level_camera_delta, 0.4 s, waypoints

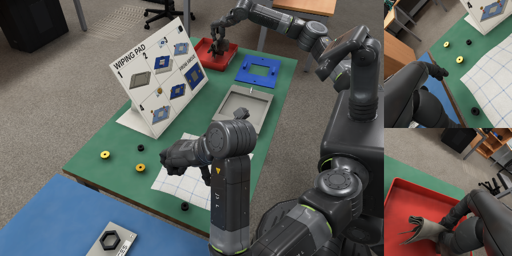R 121 629 1221, -5 100 6, -71 -8 70, 1, tips 13 32 125, 23 47 124, 7 49 125, -10 43 56, -22 42 51. L -9 554 399, 0 100 0, 85 0 -52, 96, tips 15 12 123, 23 -106 124, 6 -106 125, -10 -40 66, -21 -39 60. Base. Camera 720, 0 71 71, 100 0 0

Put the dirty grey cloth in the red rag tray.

R498551502501500501499t505532487i496488494m497487493r500500500l501499500 L500500500t500500500i499500500m499500500r500500500l500500500 B500500500
